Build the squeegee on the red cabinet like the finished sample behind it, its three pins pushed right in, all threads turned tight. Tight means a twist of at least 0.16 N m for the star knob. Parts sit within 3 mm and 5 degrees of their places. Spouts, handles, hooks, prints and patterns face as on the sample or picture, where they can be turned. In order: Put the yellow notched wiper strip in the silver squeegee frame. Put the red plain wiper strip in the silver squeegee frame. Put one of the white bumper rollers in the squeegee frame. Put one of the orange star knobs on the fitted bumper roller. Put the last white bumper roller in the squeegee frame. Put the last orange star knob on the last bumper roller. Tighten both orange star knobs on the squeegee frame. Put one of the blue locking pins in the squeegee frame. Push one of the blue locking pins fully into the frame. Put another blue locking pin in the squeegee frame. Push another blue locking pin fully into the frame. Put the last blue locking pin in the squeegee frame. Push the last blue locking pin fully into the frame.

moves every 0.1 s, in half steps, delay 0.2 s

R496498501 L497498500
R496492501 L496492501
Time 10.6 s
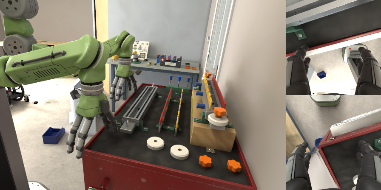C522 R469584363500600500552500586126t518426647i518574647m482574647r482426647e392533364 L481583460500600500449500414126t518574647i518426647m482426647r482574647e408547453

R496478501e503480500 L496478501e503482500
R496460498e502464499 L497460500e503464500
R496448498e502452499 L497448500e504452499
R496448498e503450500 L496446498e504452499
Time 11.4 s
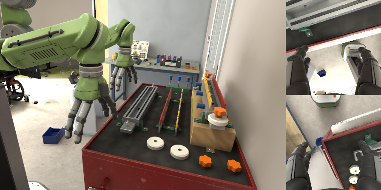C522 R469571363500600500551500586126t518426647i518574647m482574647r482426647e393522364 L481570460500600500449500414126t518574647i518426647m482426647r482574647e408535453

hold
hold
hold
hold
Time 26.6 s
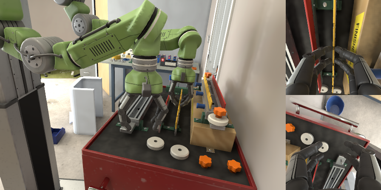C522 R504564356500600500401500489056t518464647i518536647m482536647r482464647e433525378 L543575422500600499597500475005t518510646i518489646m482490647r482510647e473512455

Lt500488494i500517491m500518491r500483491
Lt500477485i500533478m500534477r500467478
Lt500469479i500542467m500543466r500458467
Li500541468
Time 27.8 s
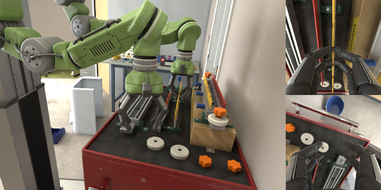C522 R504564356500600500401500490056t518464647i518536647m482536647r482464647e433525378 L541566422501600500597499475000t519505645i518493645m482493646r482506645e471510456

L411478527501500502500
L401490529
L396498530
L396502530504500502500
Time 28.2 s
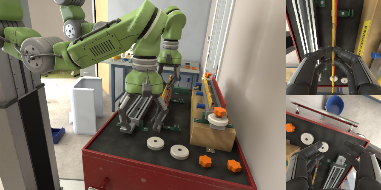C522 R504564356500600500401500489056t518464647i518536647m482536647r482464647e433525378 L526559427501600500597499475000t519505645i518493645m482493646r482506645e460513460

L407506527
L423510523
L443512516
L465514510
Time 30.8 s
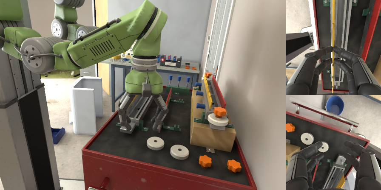C522 R504564356500600500401500489056t518464647i518536647m482536647r482464647e433525378 L501563432496600504597505474000t519505645i518493645m482493646r482506645e439518468

L495504496
L495506496498500501500t499472481r501461470
L498506497
L498508497498500501500
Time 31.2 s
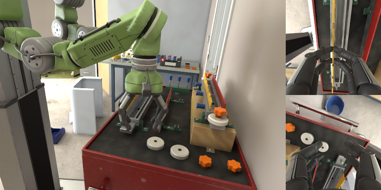C522 R504564356500600500401500489056t518464647i518536647m482536647r482464647e433525378 L501565432496600504597505474000t519506645i518493646m482493646r482506645e439519468

L497510495
L496510498497500500500
L496510498
L495494496500500500500
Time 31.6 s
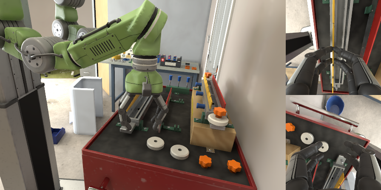C522 R504564356500600500401500489056t518464647i518536647m482536647r482464647e433525378 L502567432495600503597505474000t518506645i518493645m482493646r482506645e439520468

hold
hold
hold
hold
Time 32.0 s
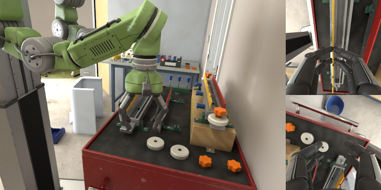C522 R504564356500600500401500490056t518464647i518536647m482536647r482464647e433525378 L501567432495600503597505474000t518506645i518493645m482493646r482506645e439521468

hold
L495498493
L493496490
L493496487t500476484i500540469m500541467r500459469
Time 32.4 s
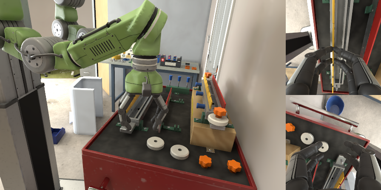C522 R504564356500600500401500489056t518464647i518536647m482536647r482464647e433525378 L501567432495600503597505474000t518503644i518493645m482494646r482507646e439521468

L495500489
L493504490
L493508490
L493510490
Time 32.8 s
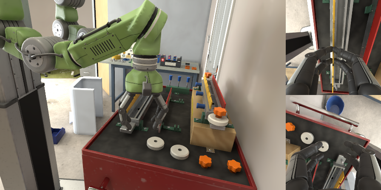C522 R504564357500600500401500489056t518464647i518536647m482536647r482464647e433525378 L501567432495600503597505475000t518504644i518493645m482493646r482506646e439521468

L493510490
L493510490
L493510487
L493512487t500485492i500525486m500526485r500475486
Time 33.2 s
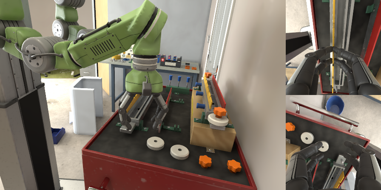C522 R504564357500600500401500489056t518464647i518536647m482536647r482464647e433525378 L501569432495600503597505475000t518504645i518493645m482493646r482506645e439522468

L493510487t500498499i500503499m500503499r500497499
L497496495t500500499i500499500m500499500r500501500
L498492497502500499500t500501500m500499500r500501500
L498494497t500501499i500499499m500499499r500501499
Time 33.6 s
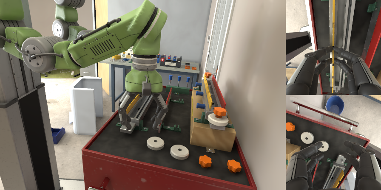C522 R504564357500600500401500489056t518464647i518536647m482536647r482464647e433525378 L501570432495600502597505474000t519506646i518491646m482492646r482508646e439523468

Lt500501499i500499499m500499499r500502499
Lt500505500i500496500m500496500r500505500
Lt500505501i500496500m500495500
Lt500505501m500496500r500504501
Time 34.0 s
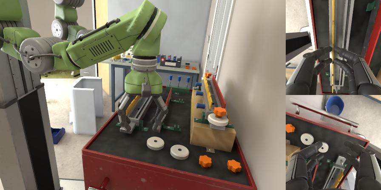C522 R503564355500600500401500490056t518464647i518536647m482536647r482464647e433525378 L501569431496600503597505474003t519508645i518489646m482489646r482509645e439522468

Li500499500m500498500
hold
Lt500501501
hold
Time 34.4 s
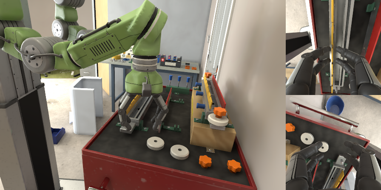C522 R504564356500600500401500489056t518464647i518536647m482536647r482464647e433525378 L502569431496600503597505475012t519514646i518486646m482485646r482514646e439522468

hold
hold
L501490502
L507482500i500499501r500501501
L527474496499500498500
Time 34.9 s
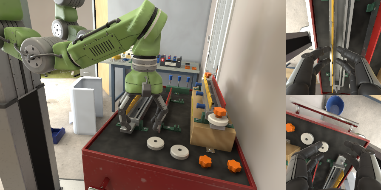C522 R504564356500600500401500489056t518464647i518536647m482536647r482464647e433525378 L501569431496600503597505475013t519515647i518486646m482485646r482514646e439522468

L549474492498498497500r500501500
L578484489497498495500
L594498484
L594510484497500495500
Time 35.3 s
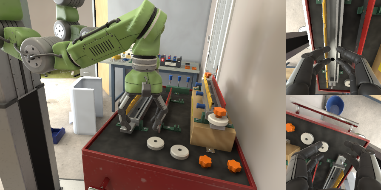C522 R503564356500600500401500489056t518464647i518536647m482536647r482464647e433525378 L511564429497600502597503475014t519515647i518485647m482485646r482515647e447519465

L583518485497498495500
L556520489497498495500
L531514495
L510506500
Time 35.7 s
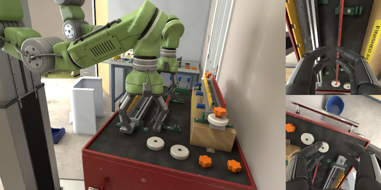C522 R504564356500600500401500489056t518464647i518536647m482536647r482464647e433525378 L529568426498600501597502476014t519515647i518485647m482485646r482515647e461517460

L501500502
hold
hold
hold
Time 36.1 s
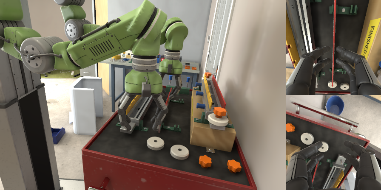C522 R503564356500600500401500490056t518464647i518536647m482536647r482464647e433525378 L530569426500600500597500476014t519515647i518485647m482485646r482515647e462517460

hold
hold
L496506501
L494512502
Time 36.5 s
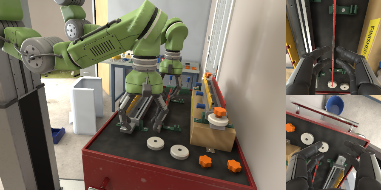C522 R504564356500600500401500489056t518464647i518536647m482536647r482464647e433525378 L531569426500600500597500476014t519515647i518485647m482485646r482515647e462517460

L494522502500502500500
L497526502
L498522501
L498514501t500496500i500504500m500502501r500497500
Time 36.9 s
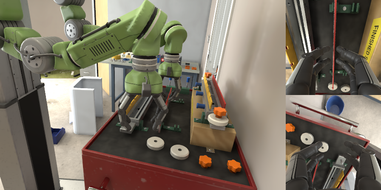C522 R504564356500600500401500489056t518464647i518536647m482536647r482464647e433525378 L530572426500600500597500475014t519515647i518485647m482485646r482515647e461518460

L498506501499500498500t500494500i500506500m500504501r500495500
Li500506499
L497500502t500494500i500506500m500506500r500495500
L497500502t500494500i500506500m500506500r500495500
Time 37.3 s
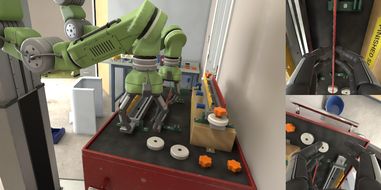C522 R504564356500600500401500489056t518464647i518536647m482536647r482464647e433525378 L530575425500600500597500475006t519510647i518488647m482487647r482512647e461520460

Lt500499500i500501500m500506500r500495500
Lt500497499i500503499m500503499r500499500
Lt500485492i500521489m500519489r500483490
Lt500474484i500536477m500534477r500467478
Lt500467477i500544465m500543466r500458467
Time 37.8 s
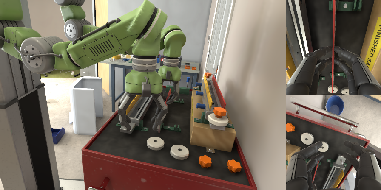C522 R504564356500600500401500489056t518464647i518536647m482536647r482464647e433525378 L530575426500600500597500475001t519508648i518491648m482491648r482508647e461520460

Lr500460469
hold
L500496503t500469479
hold
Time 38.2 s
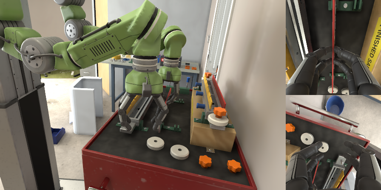C522 R504564356500600500401500489056t518464647i518536647m482536647r482464647e433525378 L530576425500600500597500475000t519506646i518493647m482493646r482506645e461521460

hold
hold
L497492502
L497484502
L492468503
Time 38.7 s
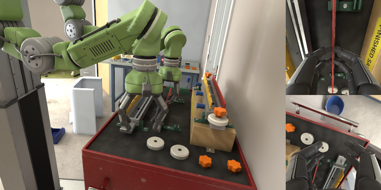C522 R504564356500600500401500489056t518464647i518536647m482536647r482464647e433525378 L530576426500600500597500475000t519506646i518493647m482493646r482506645e461520460

L488454504502500499500
L476444507
L459444512
L441456517
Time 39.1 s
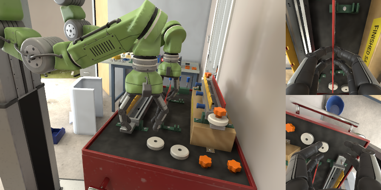C522 R504564356500600500401500489056t518464647i518536647m482536647r482464647e433525378 L529570426501600500597499475000t519505646i518493647m482493646r482506645e460519460

L429474521501500502500
L429490521
L440500519
L458506513503500500500
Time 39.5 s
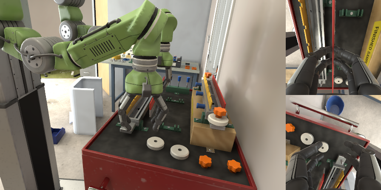C522 R504564356500600500401500489056t518464647i518536647m482536647r482464647e433525378 L519562429501600500597499475000t519505646i518493647m482493646r482506645e452518463

L476508507
L491506504501500502500
L497504502
hold
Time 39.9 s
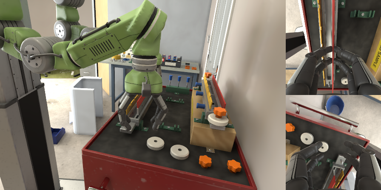C522 R504564356500600500401500489056t518464647i518536647m482536647r482464647e433525378 L510563431501600502597499475000t519505646i518493647m482493646r482506645e444520466

hold
hold
hold
hold
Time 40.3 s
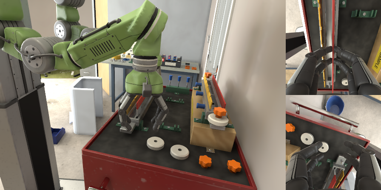C522 R504564356500600500401500489056t518464647i518536647m482536647r482464647e433525378 L510563431500600502597500475000t519505646i518493647m482493646r482506645e444520466

hold
L498498501
L500500497503500505500
L503500493507500510500
L501502494506500508500
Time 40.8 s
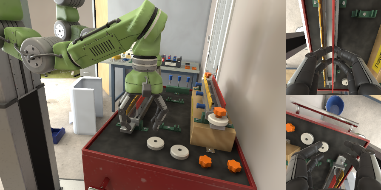C522 R504564356500600500401500489056t518464647i518536647m482536647r482464647e433525378 L510563431500600502597500475000t519505646i518493647m482493646r482506645e444520466

L498506497
L496508498
L495506496
L495504496
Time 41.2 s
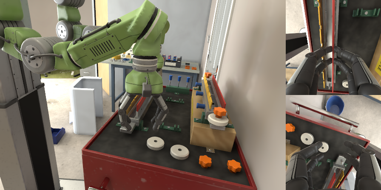C522 R504564356500600500401500489056t518464647i518536647m482536647r482464647e433525378 L510565430495600505597506475000t519505646i518493647m482493646r482506645e447518464

L496504498
L497504500498500501500
L497506500
L497508500497500500500
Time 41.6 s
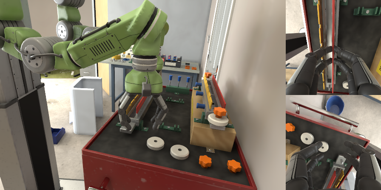C522 R504564356500600500401500489056t518464647i518536647m482536647r482464647e433525378 L510566430496600505597505475000t519505646i518493647m482493646r482506645e447519464

L497510500496500501500
L496510501
L497508500
L497508500
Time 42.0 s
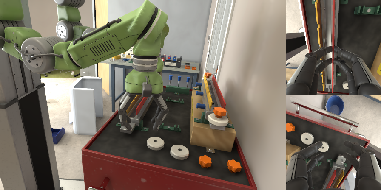C522 R504564356500600500401500489056t518464647i518536647m482536647r482464647e433525378 L510568430495600504597505475000t519505646i518493647m482493646r482506645e447520464

L497510500498500501500t500476485i500535476m500534477r500469479
L497510500t500491496i500514494m500513494r500488495
L496506498t500501500i500499500m500499500r500500501
Lt500501500m500499500r500501500
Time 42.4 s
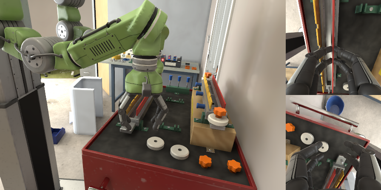C522 R504564356500600500401500489056t518464647i518536647m482536647r482464647e433525378 L510570430495600503597506475000t519506646i518492647m482493646r482506645e447522465

Lt500502500i500499500m500499500r500501500
Lt500502499i500499499m500499499r500502499
Lt500506499i500495499m500495499r500505499
Lm500494500r500507500
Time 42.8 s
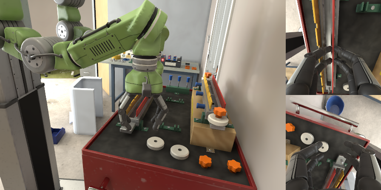C522 R504564356500600500401500490056t518464647i518536647m482536647r482464647e433525378 L510571430494600502597506475003t519509647i518490647m482490647r482509646e447522465

Lt500504500m500496500r500505500
Lr500502501
R501500504500498500500 L498494504
R503504508500496500500 L498486504
